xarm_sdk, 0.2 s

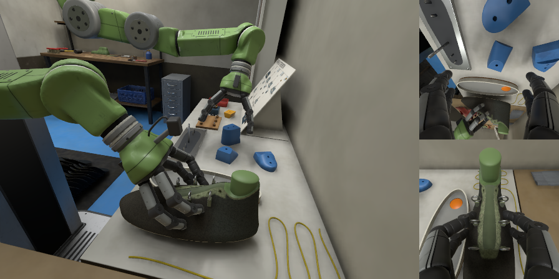R 575 -143 84, 70 4 -71, 6 -100 0, 43, tips 19 -28 145, 18 31 146, -18 45 147, -18 -45 146. L 596 145 116, -11 -43 -90, 99 -3 -11, 126, tips 18 74 147, 18 -74 147, -18 -74 147, -18 74 147. Base. Camera 639 -397 349, -14 87 -47, 98 20 7
right.set_servo_cartesian([574.8, -143.0, 84.3, 179.9, -44.9, 3.8])
right.set_gripper_position(292)
right.move_thumb(18.7, -28.3, 145.3)
right.move_index(18.4, 31.1, 146.0)
right.move_middle(-18.4, 44.7, 146.6)
right.move_ring(-18.4, -45.2, 146.2)
left.set_servo_cartesian([596.2, 145.1, 115.8, -173.0, 25.3, 91.5])
left.set_gripper_position(850)
left.move_thumb(18.4, 74.0, 146.6)
left.move_index(18.4, -74.1, 146.5)
left.move_middle(-18.4, -74.1, 146.5)
left.move_ring(-18.4, 74.1, 146.5)
base.move(0.0, 0.0, 0.0)

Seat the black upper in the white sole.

right.set_servo_cartesian([575.1, -112.2, 87.4, 179.9, -45.0, 3.7])
right.set_gripper_position(192)
right.move_thumb(18.6, 3.7, 131.0)
right.move_index(18.4, -16.8, 121.6)
right.move_middle(-18.4, -8.8, 127.6)
right.move_ring(-18.4, 8.3, 127.3)
left.set_servo_cartesian([596.0, 145.4, 115.9, -172.9, 25.3, 91.5])
